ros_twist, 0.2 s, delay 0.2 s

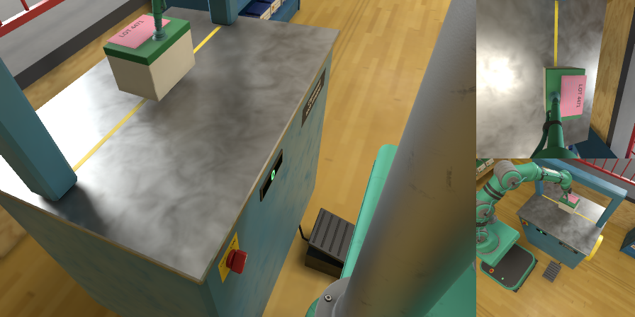R 346 670 901, 8 28 -96, -18 95 26, 0. Camera -189 199 1247, 59 35 -73, 43 -90 -8

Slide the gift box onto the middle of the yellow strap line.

twist: {linear: {x: -0.003, y: 0.001, z: -0.005}, angular: {x: 0.00, y: 0.00, z: 0.00}}
gripper: {position: 0.000}
